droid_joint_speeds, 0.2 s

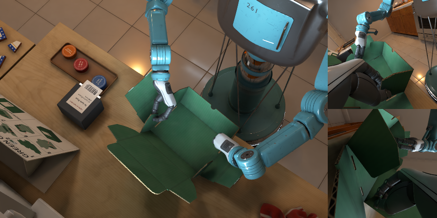R joints 34 33 -44 99 37 -40 -52, 562 -131 56, 72 -11 -69, 17 99 2, 0, tips 15 39 124, 24 50 124, 5 52 124. L joints 63 18 -51 48 91 -89 -70, 509 130 57, -24 -3 -97, 5 100 -4, 0, tips 17 -39 124, 21 -51 125, 4 -52 125. Torso joints 364. Base. Camera 991 265 1382, -32 -27 -91, -60 80 -2

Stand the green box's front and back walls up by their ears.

[0.00, 0.01, 0.00, 0.00, 0.01, 0.00, -0.01, 1.00, 0.001, 0.002, -0.005, 0.000, 0.000, 0.000, 0.000, 0.000, 0.000, 0.00, 0.00, 0.00, 0.01, 0.00, 0.00, 0.01, 1.00, 0.000, 0.000, 0.000, 0.000, 0.000, 0.000, 0.000, 0.000, 0.000, 0.000, 0.000, 0.000, 0.00]
